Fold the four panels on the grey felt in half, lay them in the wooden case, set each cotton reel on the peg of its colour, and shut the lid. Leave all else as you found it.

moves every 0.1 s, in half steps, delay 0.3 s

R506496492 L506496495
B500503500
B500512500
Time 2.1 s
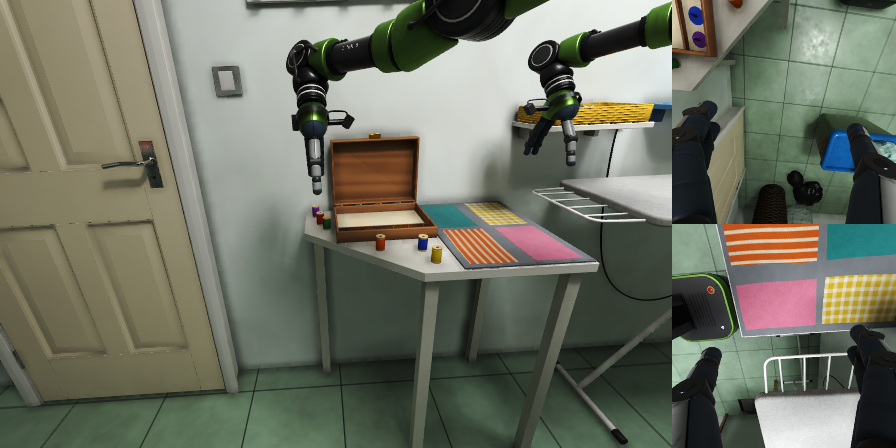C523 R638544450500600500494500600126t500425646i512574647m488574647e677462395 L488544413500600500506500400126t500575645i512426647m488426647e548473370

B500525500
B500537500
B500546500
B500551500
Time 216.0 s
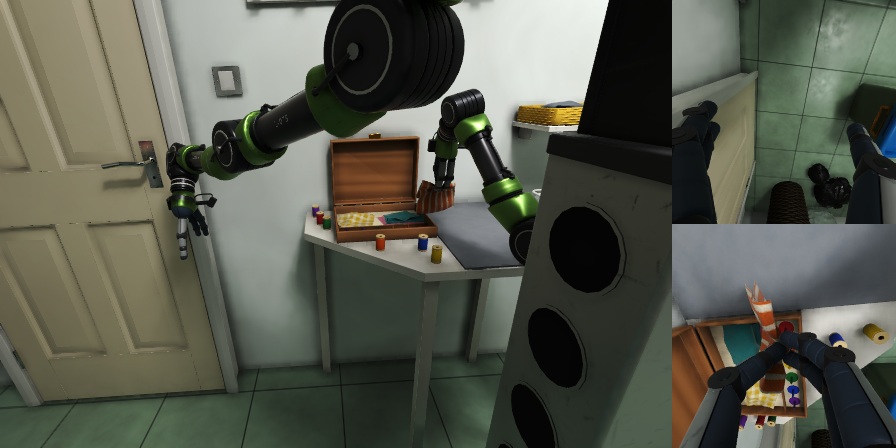C523 R573566465499599512501512401000t500494645i512505647m488505648e605575389 L395597450500600500506500400126t500575645i512426647m488426647e454524407

R430498534
R421498539504498499500
R419498543504498501500
R418498547506498501500
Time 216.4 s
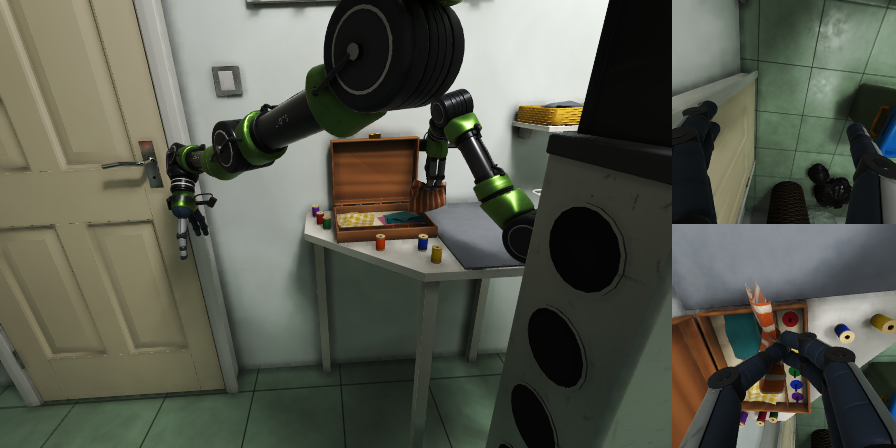C523 R568566468499599512502512401000t500494645i512505647m488505648e601573392 L395597450500600500506500400126t500575645i512426647m488426647e454524407

R420498547506498501500
R420498547508498501500
R422498547508498501500
R422498549508498501500
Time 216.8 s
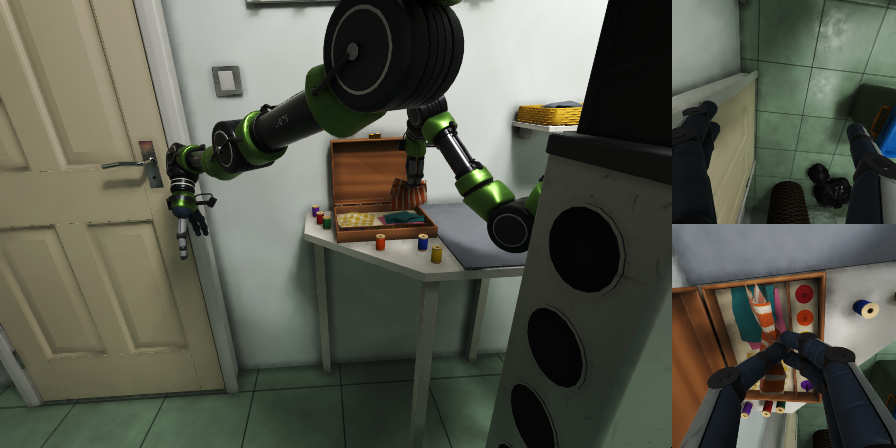C523 R555566475500599514503514401000t500494645i512505647m488505648e594568396 L395597450500600500506500400126t500575645i512426647m488426647e454524407

R424498551508498501500
R423502553510498501500
R428508552510500501500
R434518551512500502500
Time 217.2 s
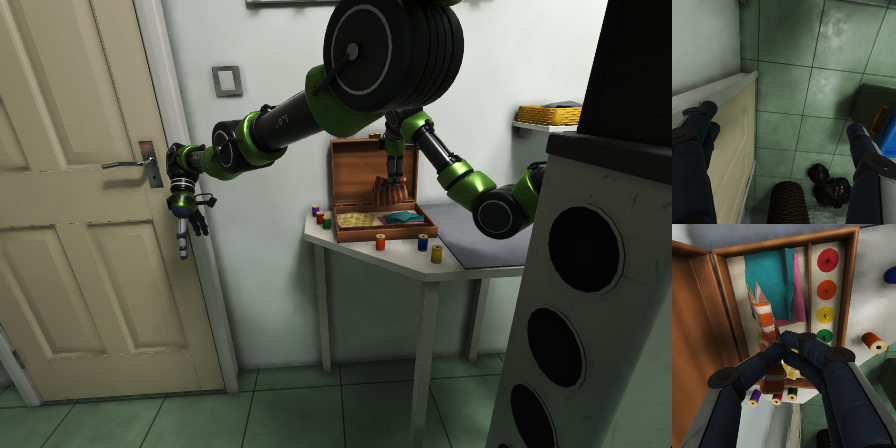C523 R542566483500599517504517402000t500494645i512505647m488505648e587562400 L395597450500600500506500400126t500575645i512426647m488426647e454524407

R441528546512500502500
R449534541512500502500
R458534536510500501500
R465532529510500503500
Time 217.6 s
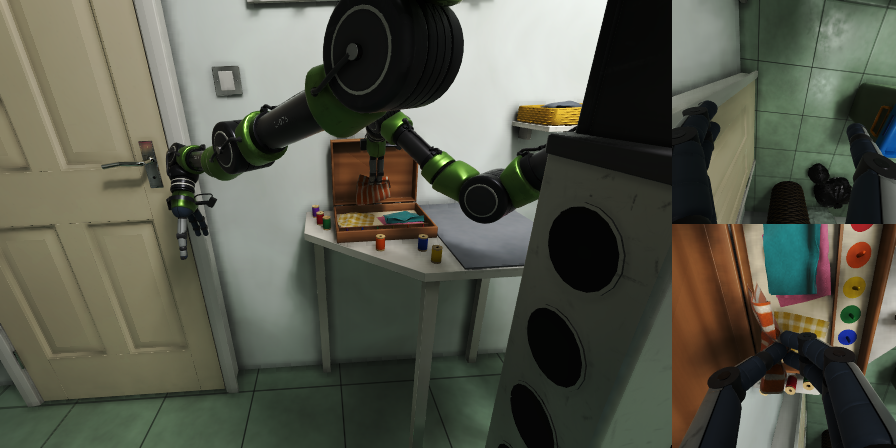C523 R528568493500598522504522403000t500494645i512505647m488505648e581554404 L395597450500600500506500400126t500575645i512426647m488426647e454524407

R472528524508500503500
R479524519508498501500
R486518514
R491510509
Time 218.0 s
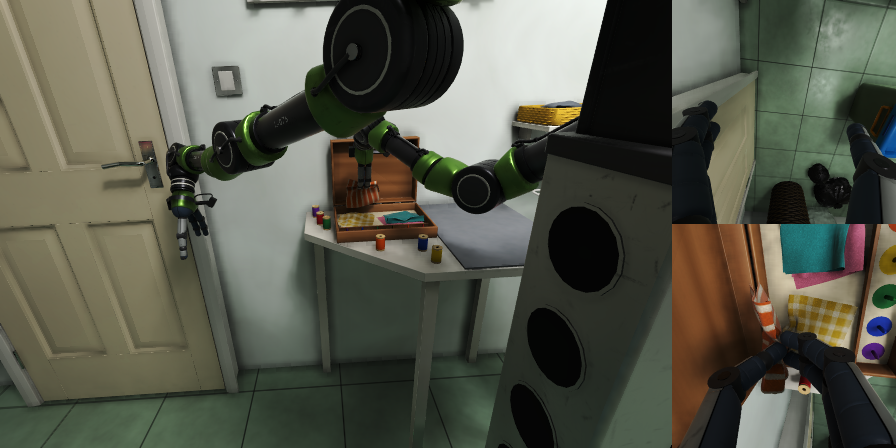C523 R520573500499596527504527404000t500494645i512505647m488505648e577550406 L395597450500600500506500400126t500575645i512426647m488426647e454524407

hold
hold
hold
hold
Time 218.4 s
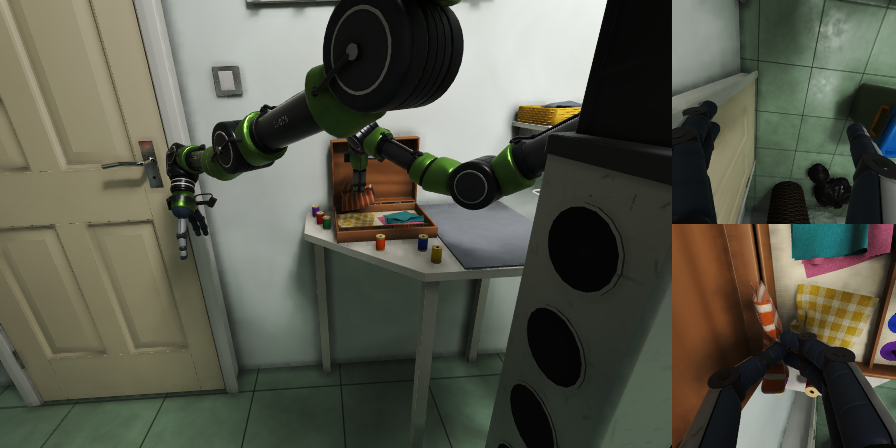C523 R517577503499595530505530405000t500494645i512505647m488505648e576548406 L395597450500600500506500400126t500575645i512426647m488426647e454524407

hold
hold
R503496496
hold
hold
R502496498
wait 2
R503502496502502500500
R503508492504502501500
R504518488508500501500
R504524484510500501500
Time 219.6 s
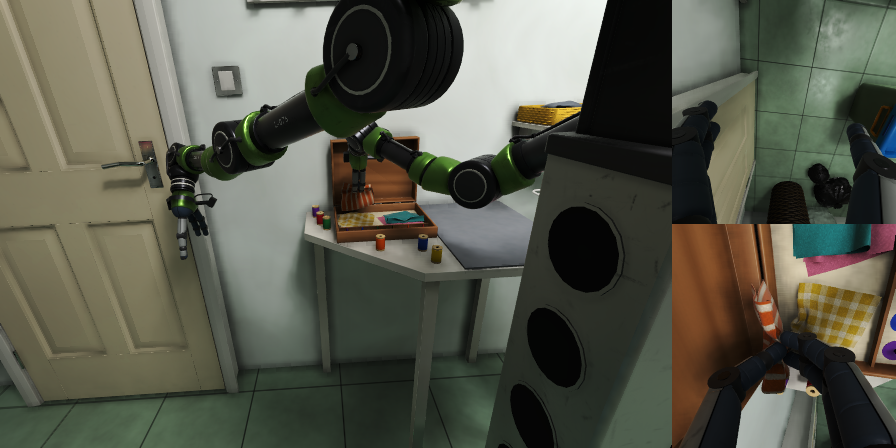C523 R516577503498595531505531405000t500494645i512505647m488505648e576548407 L395597450500600500506500400126t500575645i512426647m488426647e454524407

R503530480512500502500
R503532476514500502500
R504534474514500502500
R504532472516500502500
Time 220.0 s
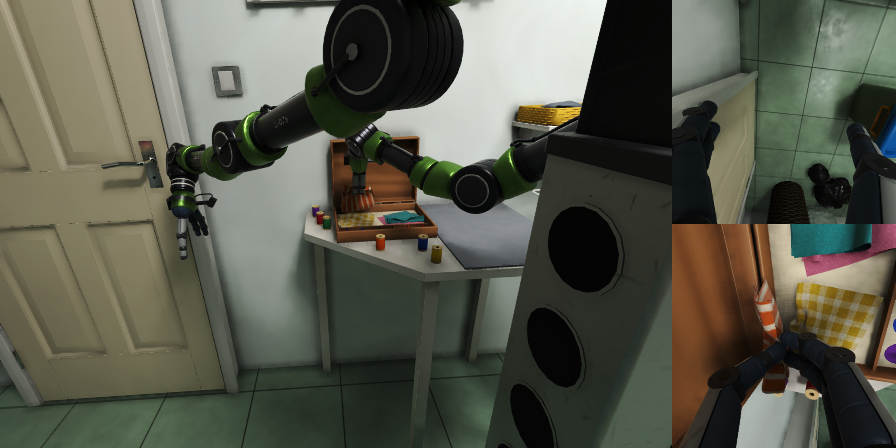C523 R517579502498594534504534406000t500494645i512505647m488505648e577551405 L395597450500600500506500400126t500575645i512426647m488426647e454524407

R504532470516500502500
R503530466516500500500
R505528464516500500500
R503526464514500500500
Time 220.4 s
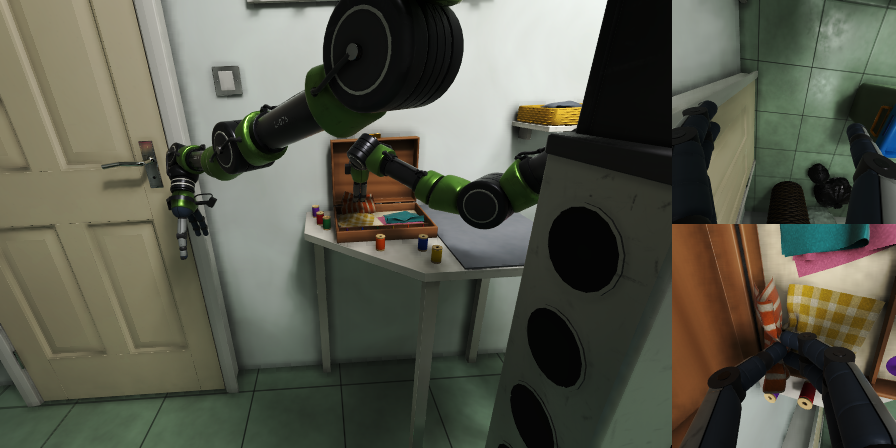C523 R517585499497591541504541409000t500494645i512505647m488505648e579557399 L395597450500600500506500400126t500575645i512426647m488426647e454524407

R503526464514500502500
R503524464512500502500
R505522464512500502500
R503518466510500499500
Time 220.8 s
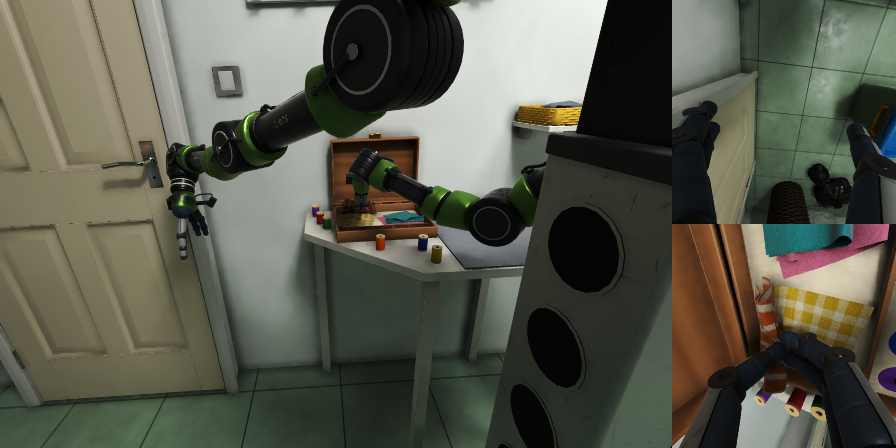C523 R517589494497587549504549413000t500494645i512505647m488505648e582564393 L395597450500600500506500400126t500575645i512426647m488426647e454524407

R504516472508500499500
R503510478
Rt500529481
hold
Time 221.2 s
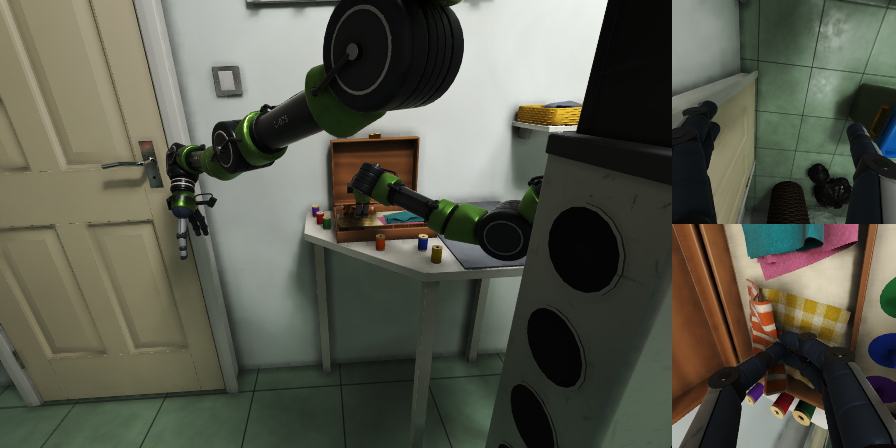C523 R517593488496584554503554416000t500494645i512505647m488505648e585568387 L395597450500600500506500400126t500575645i512426647m488426647e454524407

R503500496
hold
hold
Rt500526483i500477487m500477487
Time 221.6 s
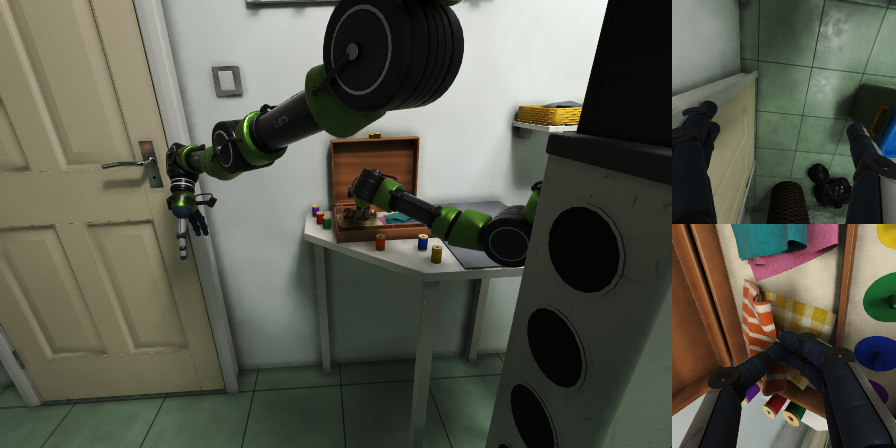C523 R517595486497583556504556417000t500494645i512505647m488505648e586570385 L395597450500600500506500400126t500575645i512426647m488426647e454524407

Rt500511493i500491494m500491494
Rt500493499i500507498m500507498
Rt500487500i500513499m500513499
Rt500485501i500514500m500514500
Rt500490502i500510501m500510501
Rt500497501i500504501m500503501
hold
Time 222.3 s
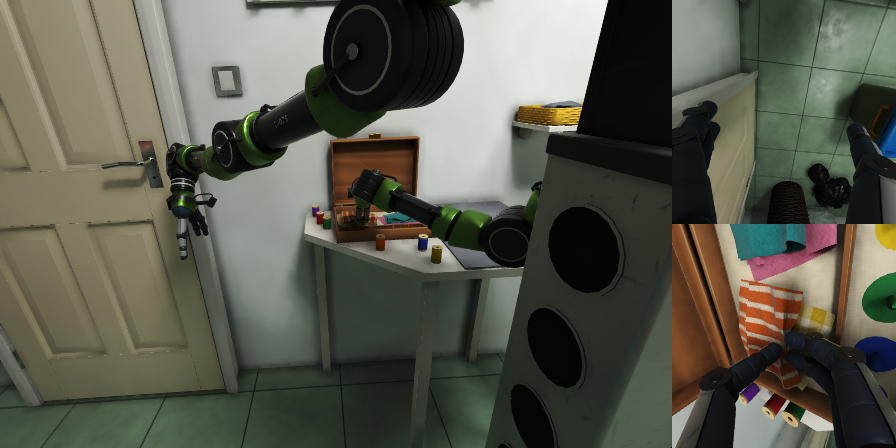C523 R518595486497583556504556417009t500486644i512512646m488512646e586570385 L395597450500600500506500400126t500575645i512426647m488426647e454524407

Ri500499500
Ri500499500
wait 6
R503494492t500495500i500505500m500505500
R502490486498500502500
R503480478496500501500
R504470474490500501500
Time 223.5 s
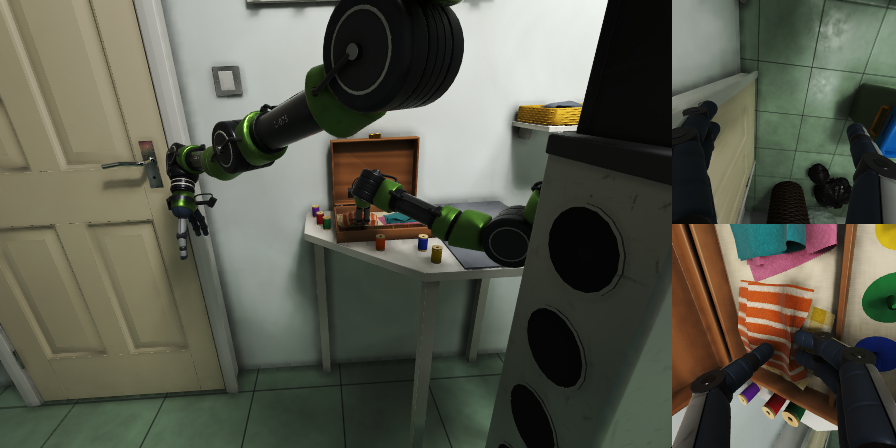C523 R517595486497583556504556417020t500481646i512518647m488518647e586570385 L395597450500600500506500400126t500575645i512426647m488426647e454524407

R505462477482500499500
R508458485476500498500
R509458491472500498500
R513464496470500498500
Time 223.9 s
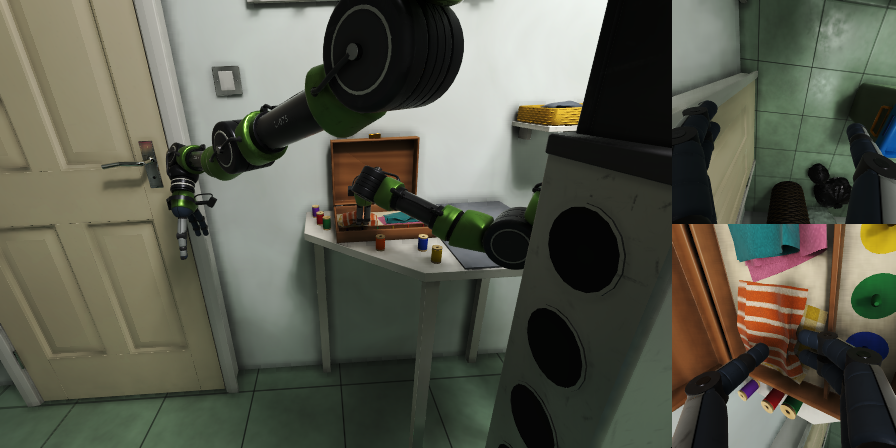C523 R518593483496584554503554416030t500476646i512523647m488523647e586570384 L395597450500600500506500400126t500575645i512426647m488426647e454524407

R512466500470500498500
R514470502468500499500
R517472507468500499500
R519474511468500499500
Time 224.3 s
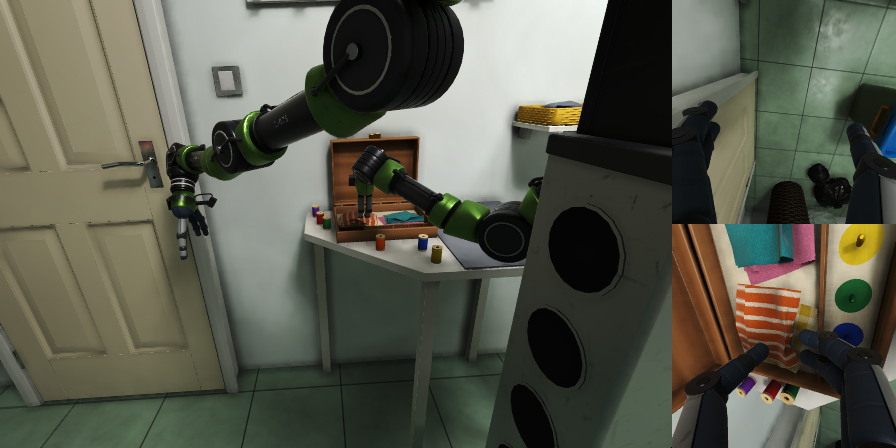C523 R519587481497591542504542409030t500476646i512523647m488523647e584568387 L395597450500600500506500400126t500575645i512426647m488426647e454524407

R522478515470500498500
R520480517472500498500
R520486515478500499500
R514490512484500500500
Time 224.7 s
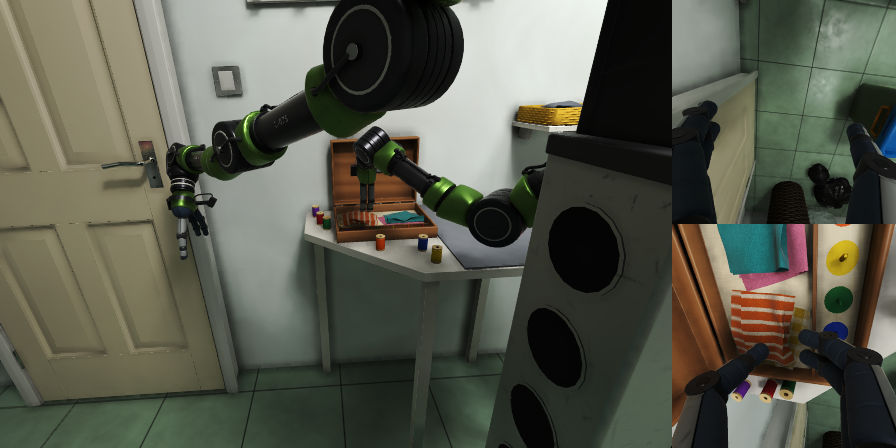C523 R521583482498597525504525403030t500476646i512523647m488523647e582562394 L395597450500600500506500400126t500575645i512426647m488426647e454524407

R511494506490500501500
hold
hold
R502498498
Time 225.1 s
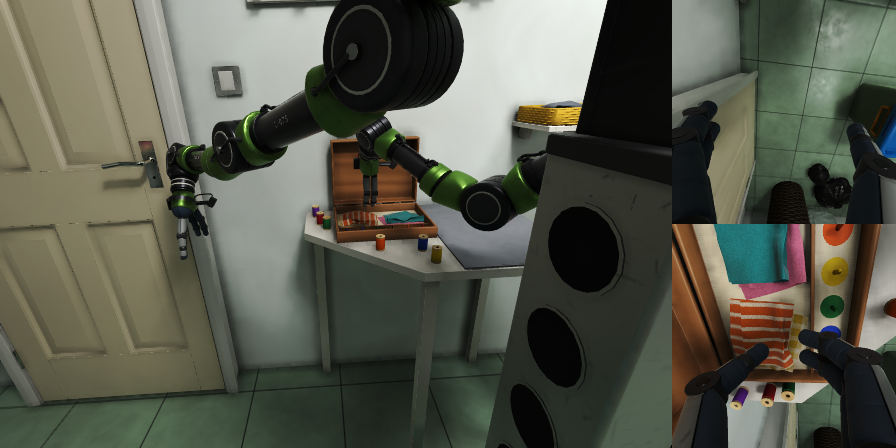C523 R524581484499599511504511401030t500476646i512523647m488523647e581557400 L395597450500600500506500400126t500575645i512426647m488426647e454524407

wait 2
R504498486t500492500i500508500m500508500
R506496473498500500500
R507496451496500499500
R510494433494500497500
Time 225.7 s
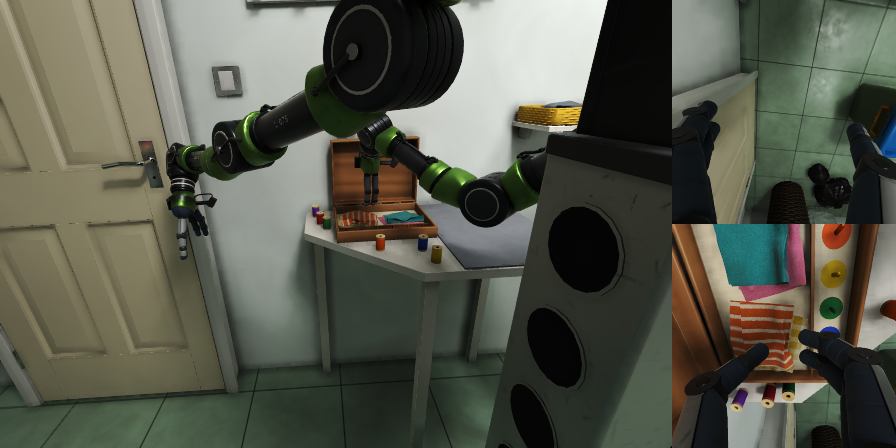C523 R524580485499600509504509400030t500476646i512523647m488523647e581556402 L395597450500600500506500400126t500575645i512426647m488426647e454524407

R510494421
R512496415494500499500
R512498415494498499500
R512498415494500499500
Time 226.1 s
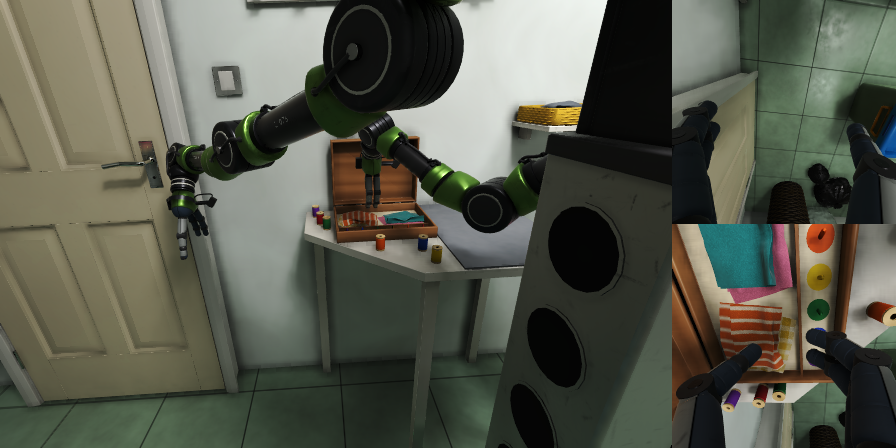C523 R525580479499600507504507400045t500468646i512531647m488530647e581559399 L395597450500600500506500400126t500575645i512426647m488426647e454524407

R512504415494500499500
R511508415494500499500
R511514415494500499500
R510518419494500499500
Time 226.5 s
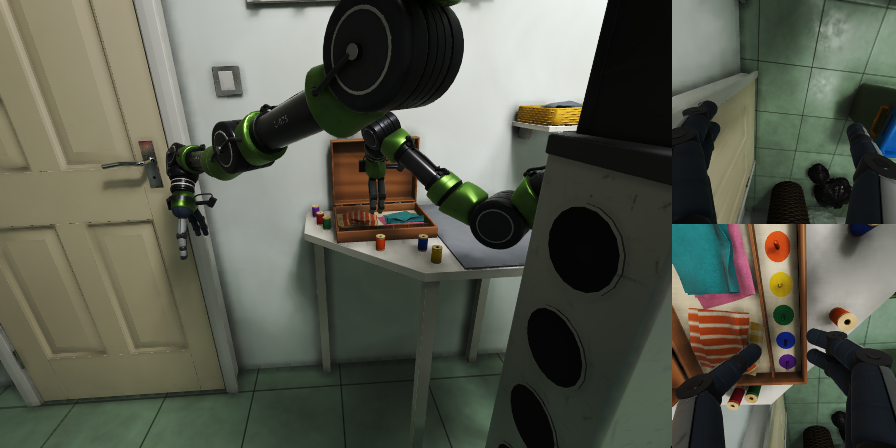C523 R527579465500600505505505400046t500468646i512531647m488531647e584565392 L395597450500600500506500400126t500575645i512426647m488426647e454524407

R510518433
R508516449496500499500
R505510468
hold
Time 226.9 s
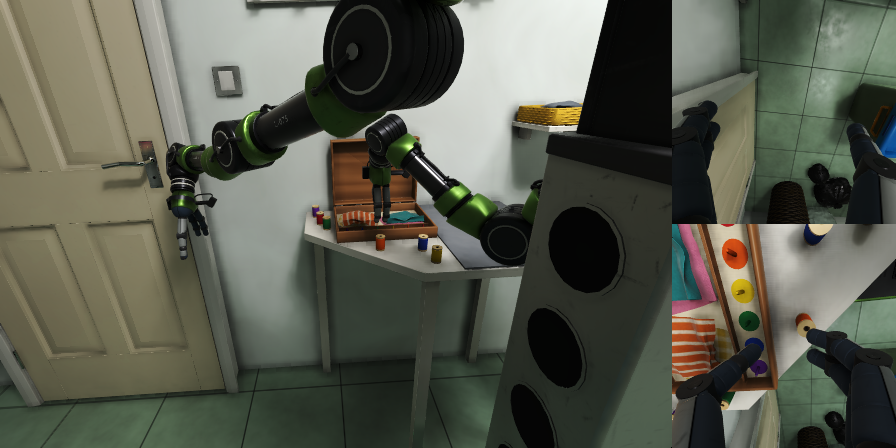C523 R528581453500600502505502400046t500468646i512531647m488531647e586570385 L395597450500600500506500400126t500575645i512426647m488426647e454524407

hold
R502498498
hold
hold
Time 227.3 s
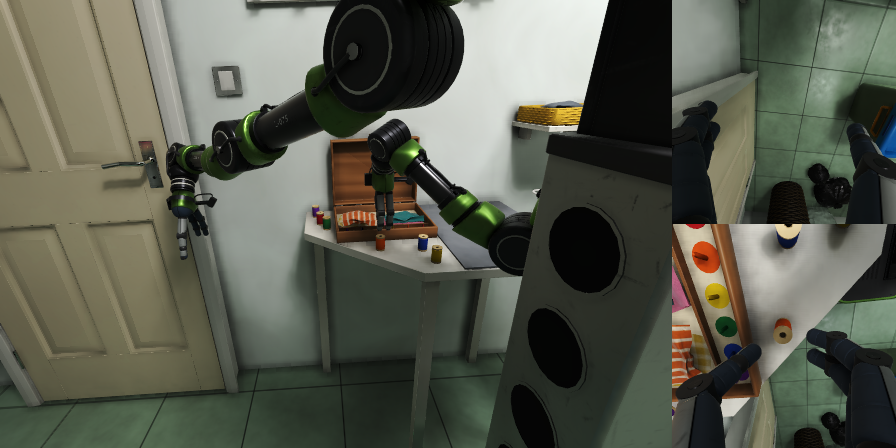C523 R529584445500600500504500400046t500468646i512531647m488531647e588572381 L395597450500600500506500400126t500575645i512426647m488426647e454524407

R502506502
R499516504
R499528506
R499536504
R502542502
R502542500
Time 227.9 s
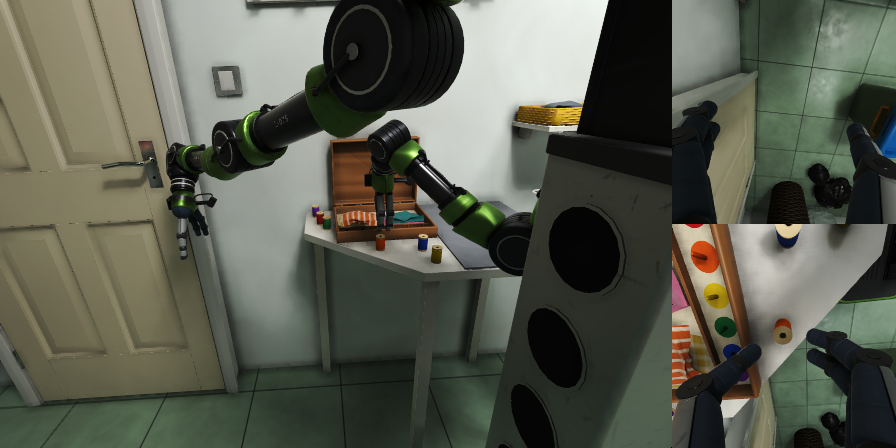C523 R529585445500600500504500400046t500468646i512531647m488531647e588572381 L395597450500600500506500400126t500575645i512426647m488426647e454524407

R502538498
R502532498
R502520498
hold
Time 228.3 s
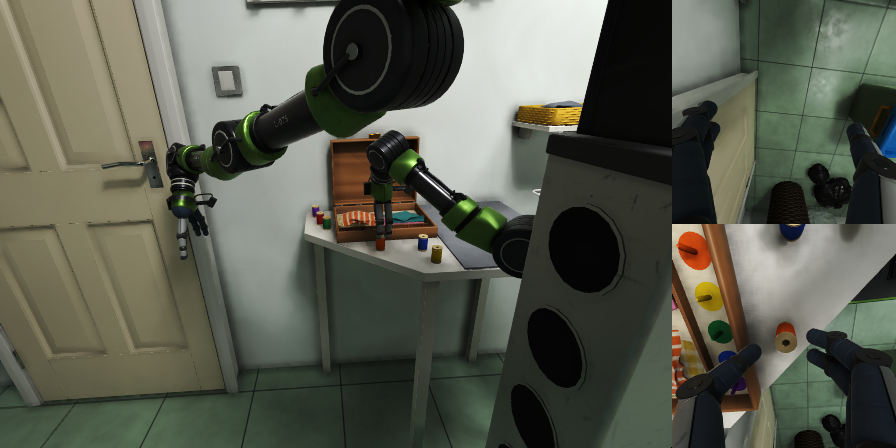C523 R529591446501600500504500400046t500468646i512531647m488531647e590574380 L395597450500600500506500400126t500575645i512426647m488426647e454524407

R500502498
hold
hold
hold
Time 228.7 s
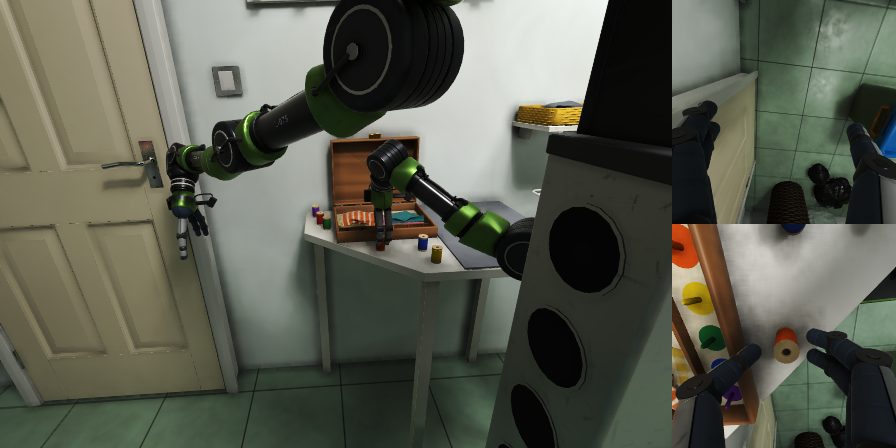C523 R529595446500600500504500400046t500468646i512531647m488531647e591574379 L395597450500600500506500400126t500575645i512426647m488426647e454524407

Rt500505500i500495500m500494500
hold
Rt500506500i500494500m500494500
Rt500506500i500494500m500494500
Rt500506500i500494500m500494500
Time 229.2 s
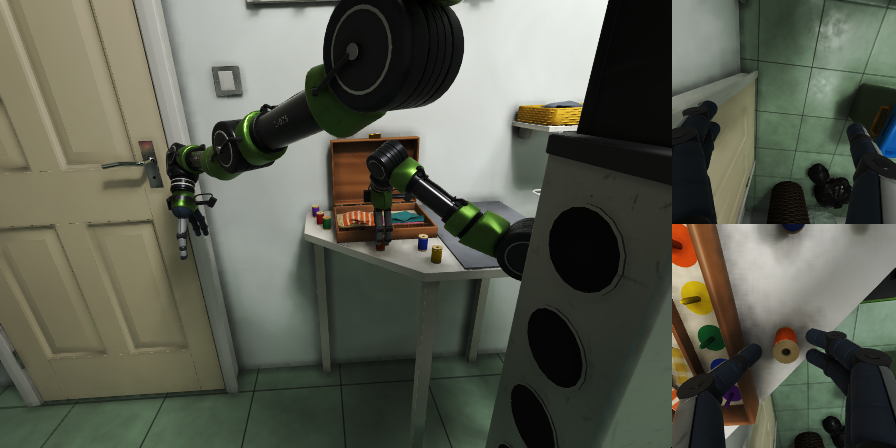C523 R528595446500600500504500400042t500470646i512529647m488528647e591574379 L395597450500600500506500400126t500575645i512426647m488426647e454524407

Rt500506500i500494500m500494500
Rt500506500i500494500m500494500
Rt500506500i500494500m500494500
Rt500506500i500494500m500494500
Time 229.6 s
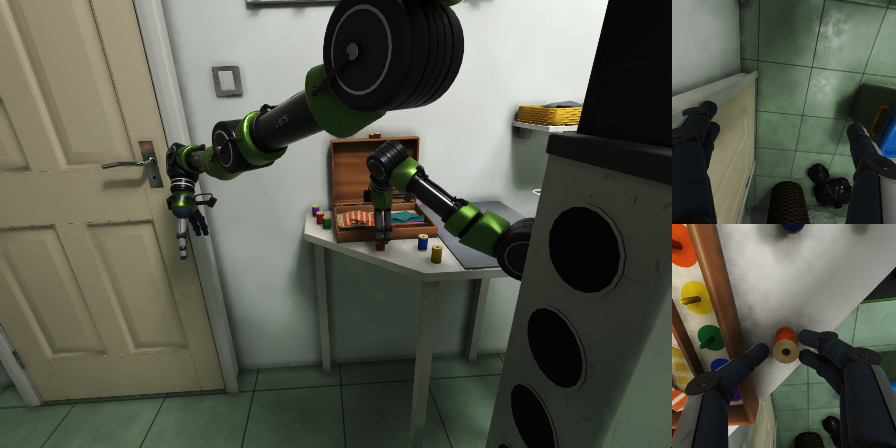C523 R528595446500600500504500400027t500477646i512522647m488521647e591574379 L395597450500600500506500400126t500575645i512426647m488426647e454524407

Rt500502499i500499499m500498499
Rt500506497i500496498m500495498
Rt500511495i500492496m500492496
Rt500514494i500489496m500489495
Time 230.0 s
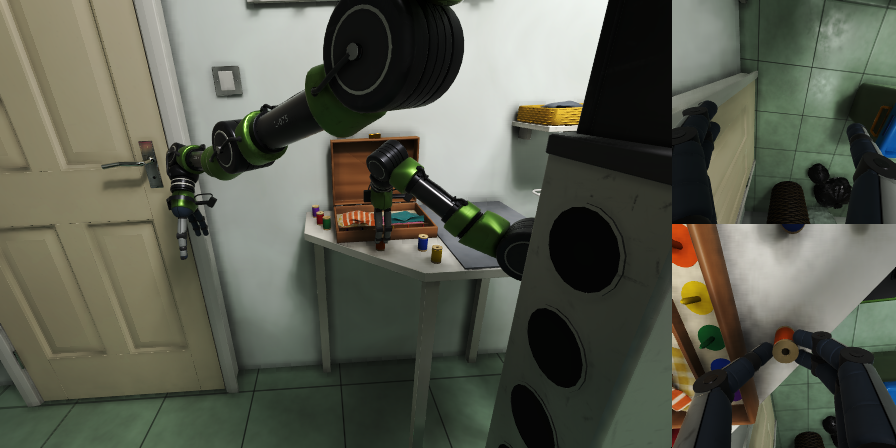C523 R528595446500600500504500400018t500481646i512517647m488517648e591574379 L395597450500600500506500400126t500575645i512426647m488426647e454524407

Rm500489496
Rt500512496
hold
hold
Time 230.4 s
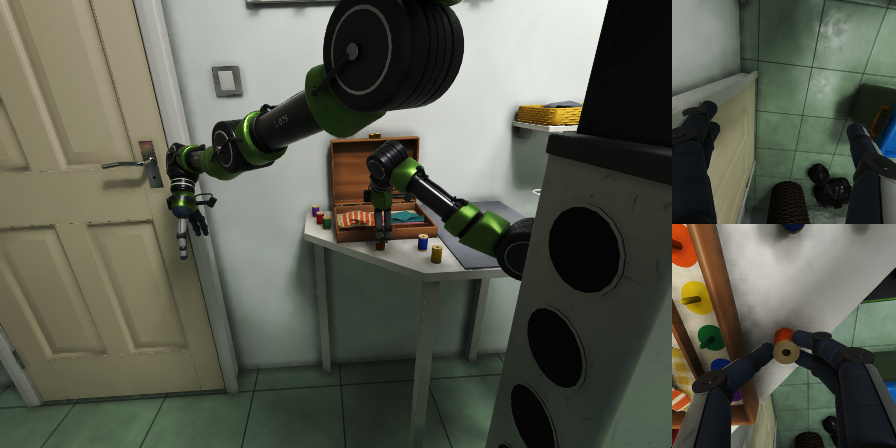C523 R528595446500600500504500400016t500483645i512517646m488516646e591574379 L395597450500600500506500400126t500575645i512426647m488426647e454524407

hold
hold
hold
hold
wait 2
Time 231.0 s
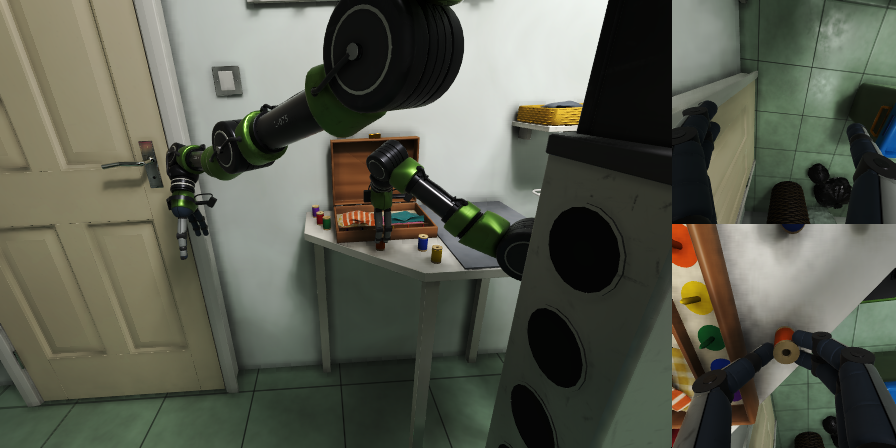C523 R528595446500600500504500400016t500483645i512517646m488516647e591574379 L395597450500600500506500400126t500575645i512426647m488426647e454524407

hold
R502490498
R504478499
R504460501500498502500
R505448505
R514440514
R525442524
R537452536
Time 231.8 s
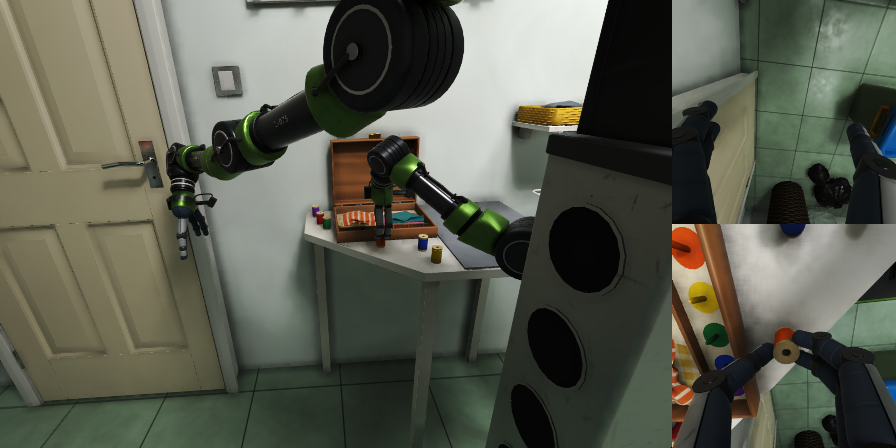C523 R529592446500600500505500400016t500483645i512517646m488516647e591574380 L395597450500600500506500400126t500575645i512426647m488426647e454524407

R548464545
R553474552
R557482553
R559492553
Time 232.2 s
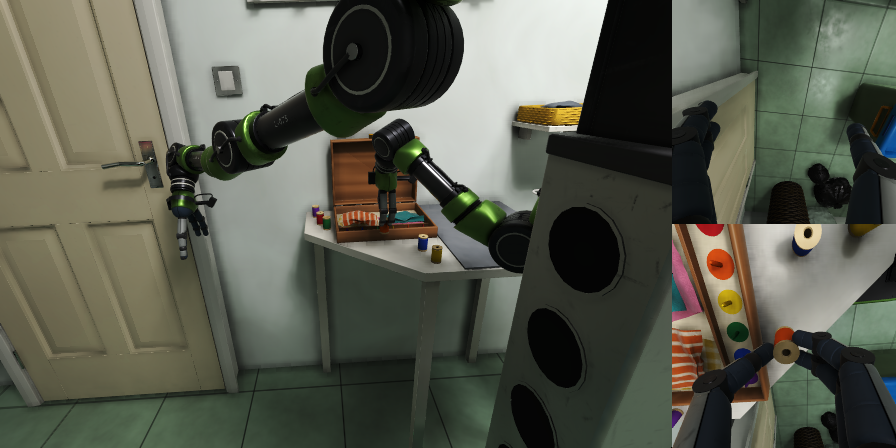C523 R532583450500600500505500400016t500483645i512517646m488516647e589572383 L395597450500600500506500400126t500575645i512426647m488426647e454524407

R559498551
R558504549
R554508544
R547510537
